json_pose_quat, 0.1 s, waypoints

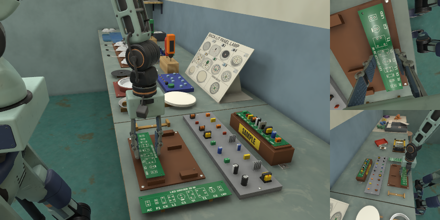R 378 10 37, 1 0 -100, -100 -5 -1, 48. Base. Camera 304 -591 467, 18 88 -45, 98 -20 0
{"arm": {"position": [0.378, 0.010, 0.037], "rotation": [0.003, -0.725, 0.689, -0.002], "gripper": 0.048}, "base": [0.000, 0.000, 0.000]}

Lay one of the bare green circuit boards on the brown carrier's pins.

{"arm": {"position": [0.379, 0.010, 0.031], "rotation": [0.004, -0.725, 0.688, -0.002], "gripper": 0.042}}
